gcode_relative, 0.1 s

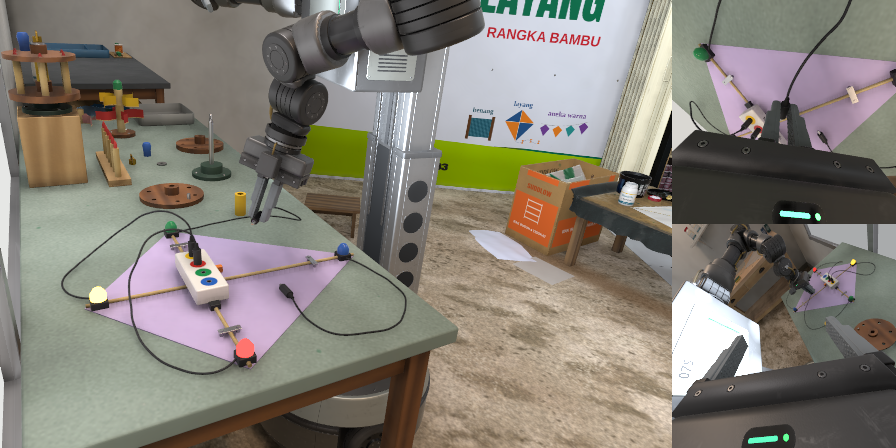R 328 -86 429, -9 91 -41, 91 -9 -41, 110. L 382 372 89, 27 -6 -96, -73 64 -24, 12. Camera 599 1159 431, -38 -83 -40, -92 39 8

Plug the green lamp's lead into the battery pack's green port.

T2 G91 G1 X3.7 Y2.9 Z6.0 A-3.3 B-0.1 C2.7 S0.0
